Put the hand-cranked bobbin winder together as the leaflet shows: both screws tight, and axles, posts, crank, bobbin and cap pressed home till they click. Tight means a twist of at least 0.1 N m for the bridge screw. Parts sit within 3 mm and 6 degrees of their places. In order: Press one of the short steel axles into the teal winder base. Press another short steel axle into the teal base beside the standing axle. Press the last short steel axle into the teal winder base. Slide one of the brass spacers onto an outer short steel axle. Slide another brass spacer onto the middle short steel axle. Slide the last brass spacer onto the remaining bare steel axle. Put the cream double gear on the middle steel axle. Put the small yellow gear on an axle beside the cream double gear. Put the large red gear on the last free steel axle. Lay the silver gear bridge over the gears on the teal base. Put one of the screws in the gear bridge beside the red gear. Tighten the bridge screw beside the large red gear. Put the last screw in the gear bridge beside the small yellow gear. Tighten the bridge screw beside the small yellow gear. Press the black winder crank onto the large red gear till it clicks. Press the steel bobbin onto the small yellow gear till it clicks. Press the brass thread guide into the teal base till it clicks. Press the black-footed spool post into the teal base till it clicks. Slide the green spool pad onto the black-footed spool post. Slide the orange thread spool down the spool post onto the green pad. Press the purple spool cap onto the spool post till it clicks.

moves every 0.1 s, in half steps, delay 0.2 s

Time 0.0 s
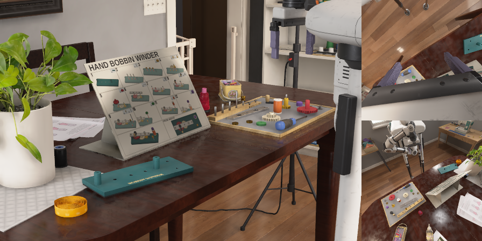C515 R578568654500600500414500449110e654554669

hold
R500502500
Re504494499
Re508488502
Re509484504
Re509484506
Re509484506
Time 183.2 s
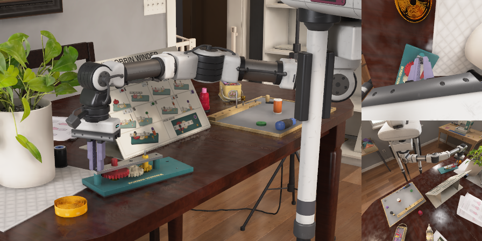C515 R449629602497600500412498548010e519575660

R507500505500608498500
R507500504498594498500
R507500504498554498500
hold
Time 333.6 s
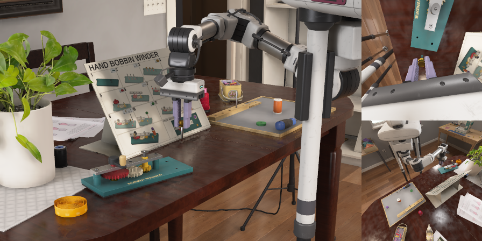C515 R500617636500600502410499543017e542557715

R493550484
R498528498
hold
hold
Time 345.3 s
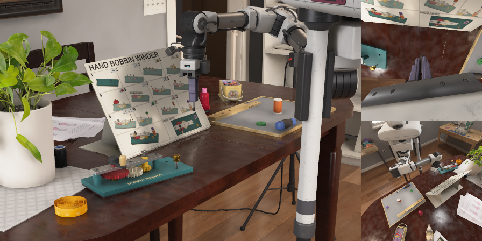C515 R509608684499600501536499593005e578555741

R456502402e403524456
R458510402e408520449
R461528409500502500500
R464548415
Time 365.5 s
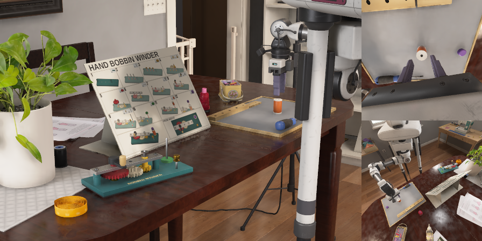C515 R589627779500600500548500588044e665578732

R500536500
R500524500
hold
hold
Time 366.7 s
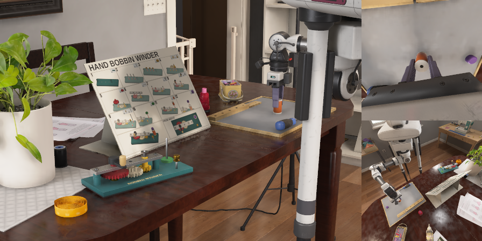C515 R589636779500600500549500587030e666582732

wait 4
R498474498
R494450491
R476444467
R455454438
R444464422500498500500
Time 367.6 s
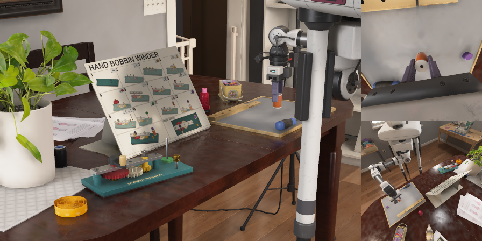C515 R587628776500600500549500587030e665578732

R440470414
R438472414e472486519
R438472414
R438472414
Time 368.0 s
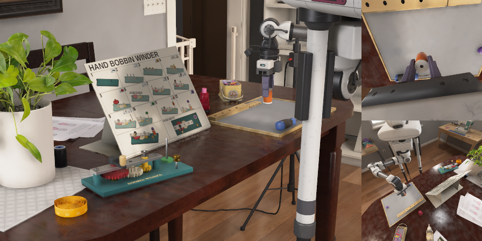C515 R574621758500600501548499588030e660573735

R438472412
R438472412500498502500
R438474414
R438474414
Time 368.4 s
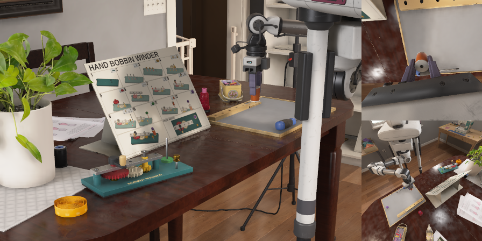C515 R561615740500600501548499588030e650566740

R438476414
R436482412
R436492412
R436498412
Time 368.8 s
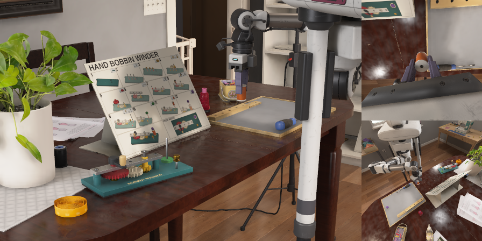C515 R547610721500600501547499588030e634558744

R436500412500498502500e395498516
R436500410e385516516
R436500412e385500502
R436500412e386484487
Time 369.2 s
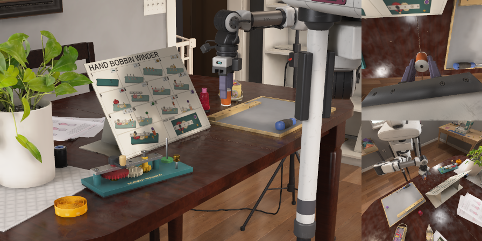C515 R533609702499600501547499588030e611556747

R436498410e380506486
R436500410e380512478
R436502412e389498465
R436500412500498500500
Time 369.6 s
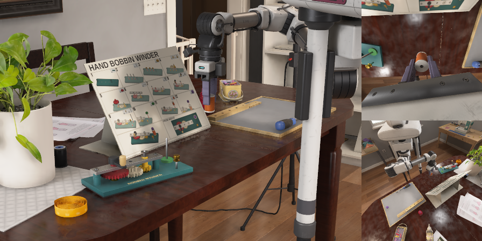C515 R519609682499600501547499588030e585556743

R436498410500498502500e394504450
R436500412e394524448
R438504414e404518442
R439506416e415506436
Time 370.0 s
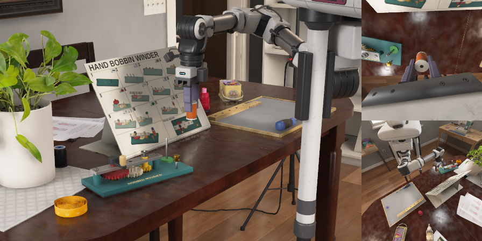C515 R505609663499600502546499589030e562556733

R444508422
R455510438500498502500
R468508457
R484504478
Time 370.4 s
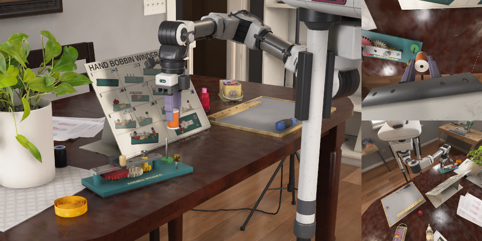C515 R494611647499600502546499589030e546557719

hold
R500500500
hold
hold
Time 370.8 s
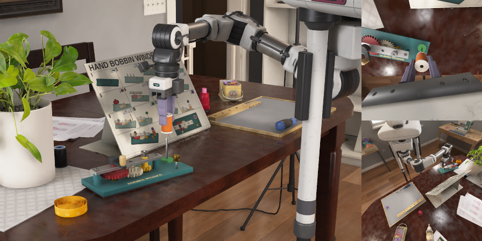C515 R492612644498600502545499589030e543557717

R500504500
R500508502
R500512502
R500512500
R500512500
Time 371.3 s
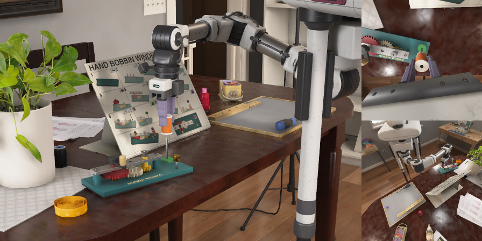C515 R491613644499600502545499589030e543558717

R500512500
R500512500
R500510500
R500510500
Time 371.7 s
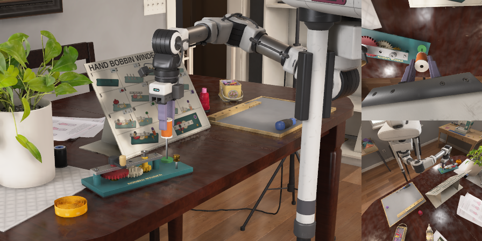C515 R491616644498600502545499589030e543559717

R500512500
R500510500
hold
hold
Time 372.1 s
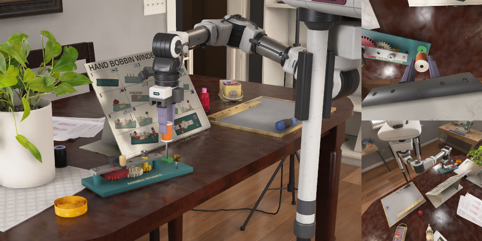C515 R491618644499600502545499589030e543560718

hold
R500516502
R500534502
R500546502
R500546500
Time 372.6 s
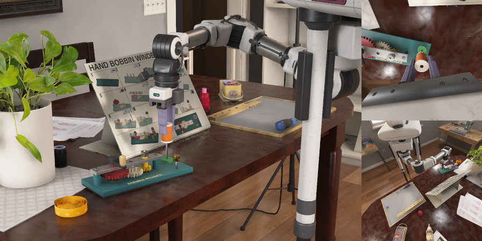C515 R491621644499600502545499589030e543562718

R500542500
R500534500
R500520500
hold
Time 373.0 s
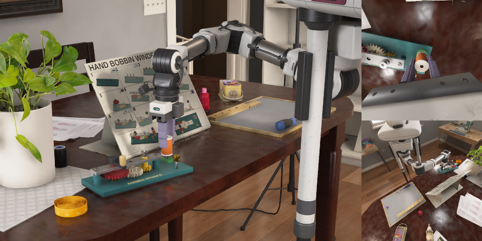C515 R491630644499600502545499589030e542566718

hold
R500500500
hold
hold
hold
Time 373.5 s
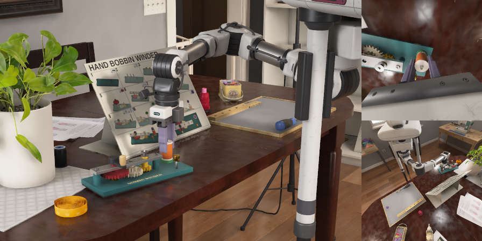C515 R491631644498600502545499589030e542566718

R500500500500500500511
hold
hold
hold
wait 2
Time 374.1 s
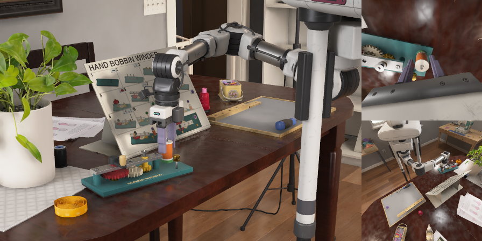C515 R491631644498600502545499589041e542566718

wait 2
R500474500
R501448504500502500497
R514436521500504500500
R533438541500508498500
R551454563500512498500
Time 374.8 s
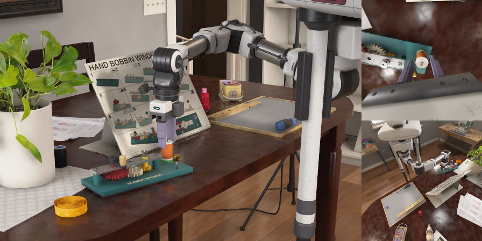C515 R492624645498600502546499589041e544561720

R562476580500516500500
R566492587500516500500
R568500587500516498500e593502564
R568502587500516498500e598510560
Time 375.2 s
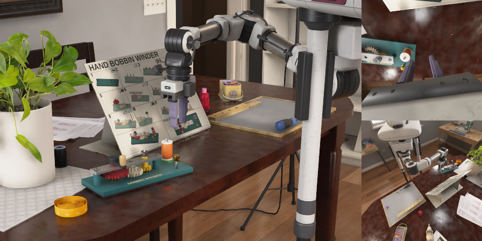C515 R503616660498600502555500584038e561557732

R568502587500518498500
R568500587500518498500
R568500587500518500500
R568502587500516500500
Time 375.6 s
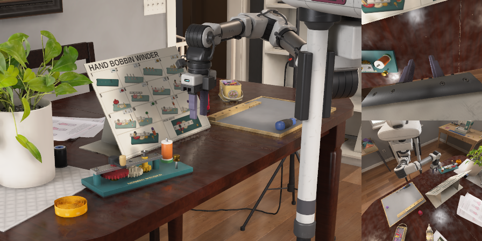C515 R518616678499600502565499576038e583559744

R568500587500516498500
R568500587500518498500e616524513
R566500587500518498500
R566500589500516498500
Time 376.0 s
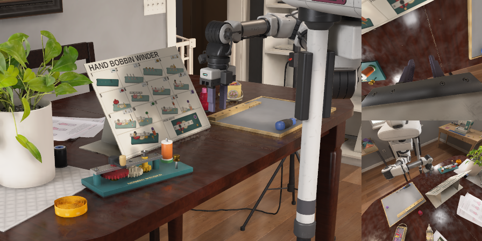C515 R533616697499600502574499567038e609562749

R568500587500516500500
R568502587500518500500
R568504587500518498500
R566508589500516498500
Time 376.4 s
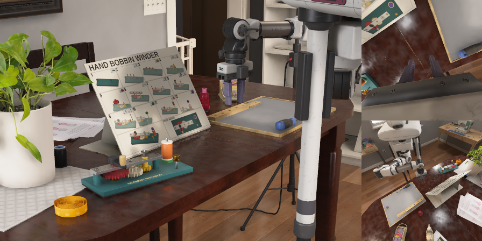C515 R547616716499600501582500557038e634567746

R566512587500516498500e586530470
R566514587500518500500
R566512587500518500500
R568512587500518498500
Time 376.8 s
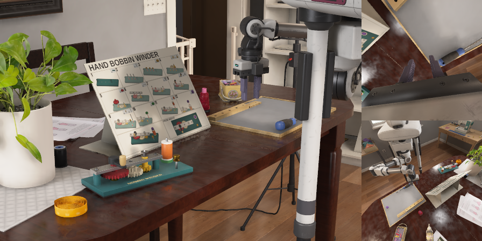C515 R562618735500600501589500546038e653573740

R568512587502516498500
R566512587502516500500
R566514587500518500500
R566514587500518500500
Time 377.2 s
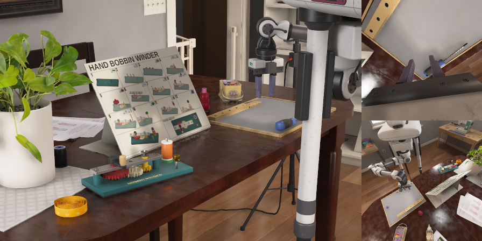C515 R577620753500600501594500535038e664577733

R566512587500516500500e522518484
R566512587502516498500
R566512587502518498500
R566512587500518500500
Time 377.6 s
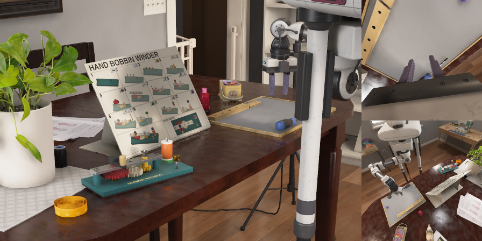C515 R591623772500600500597500522038e669580729

R566512587500516500500
R565512582502516498500
R558510577502514498500
R547508562502512500500
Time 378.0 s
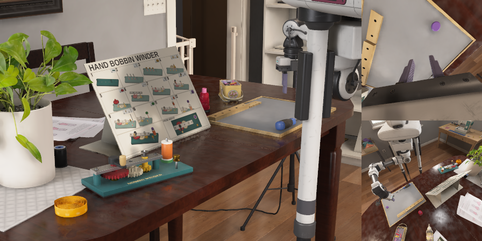C515 R606626791500600499599500510038e669581729

R532506545502508500500
R516502524
R503500507500502498500
hold
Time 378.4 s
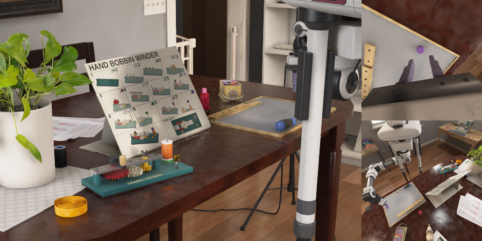C515 R615628802500600500600500502038e668581730

hold
R497518504
R493538507
R493548507
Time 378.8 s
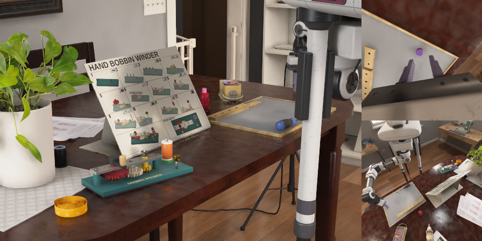C515 R615628803501600500600499501038e667581731

R493546505
R498540502
R498532500
R500520500
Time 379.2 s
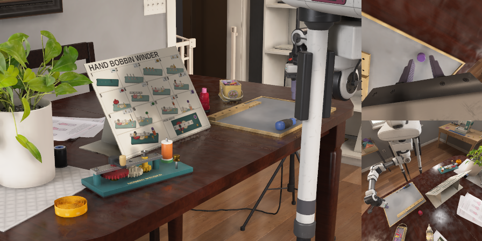C515 R614638804501600500600499501038e667586732

hold
R500500500
R500498500500500502462
hold
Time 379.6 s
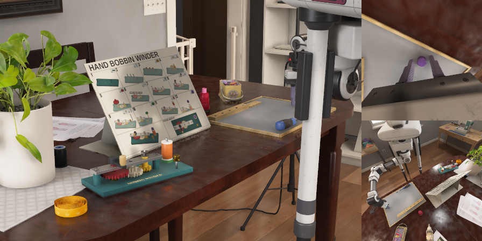C515 R614642804501600500600499501038e667587731

hold
hold
hold
hold
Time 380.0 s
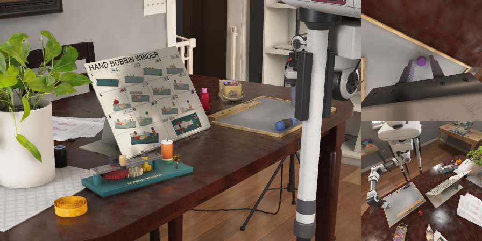C515 R614641804500600500600500502027e667587731

hold
hold
R498476498
R492452490500498500500
R474448466500494500500e505480495
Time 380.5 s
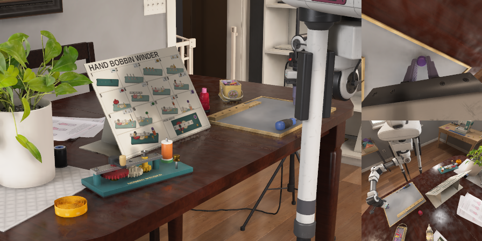C515 R614640804500600500600500501023e667587731

R453460440500488500500e507490493
R442470423500486498500
R437478416500486500500
R434482413500484500500
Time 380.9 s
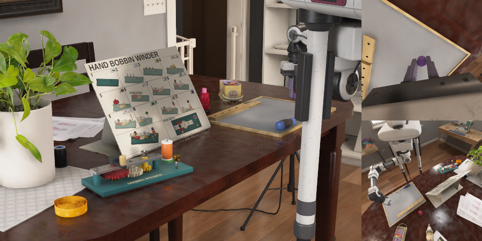C515 R605630793501600501600499509023e669583730

R434482413498484500500
R434482413498484502500
R434482413498484502500
R434482413500486500500
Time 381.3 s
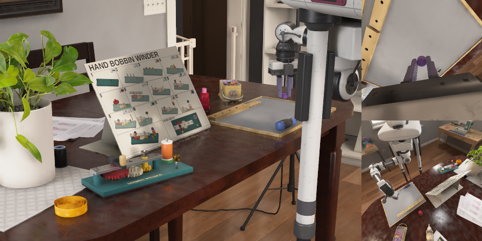C515 R591626774500600501598499520023e668581730

R434482413500486500500e473492521
R434480413500484502500
R436482414498484502500
R435482416498484500500
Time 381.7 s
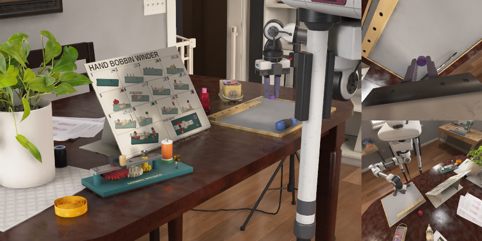C515 R577622756500600502595499531023e663578734

R433482415498484500500
R434482413500486500500
R436482414500486502500
R436482414498484502500e424480532
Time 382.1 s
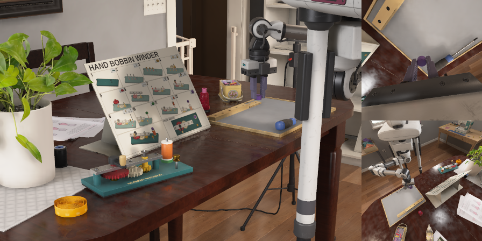C515 R563618737500600502591499542023e652573740

R435484416498484500500e412480531
R433490415500484500500
R434496413500484500500
R434498413500484502500
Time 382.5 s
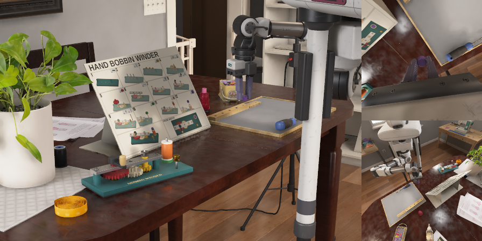C515 R549615719500600502585499552023e633567747

R436500414500486502500
R436500414500486500500e387482504
R434500413500484500500
R432500413498484502500
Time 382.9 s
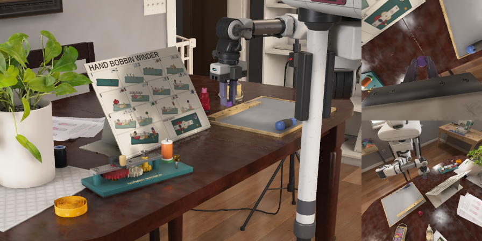C515 R535615700500600502579499561023e609562749

R434500413500484502500
R435498416500484502500
R435500416500484500500
R434500413500486500500e391496456
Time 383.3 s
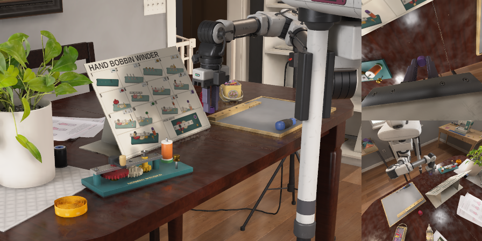C515 R520615681500600502571499570023e584558744

R434500413500486502500
R436500414500484502500
R435502416500484502500
R437506418500486502500
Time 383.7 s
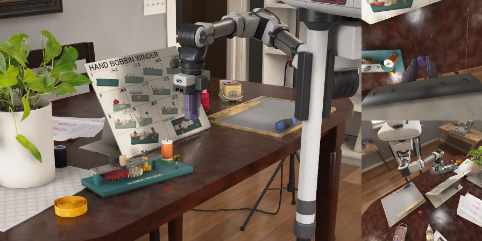C515 R506615663499600502562499578023e561556733

R442510425500486502500
R455510440500488502500
R468506457500492500500
R484504478
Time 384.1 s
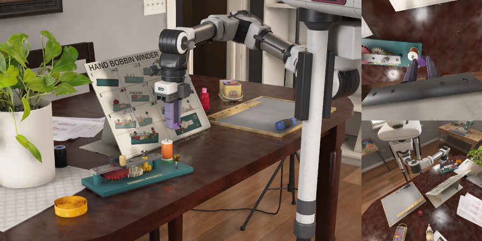C515 R494616647499600502554499584023e546557719

hold
hold
hold
hold
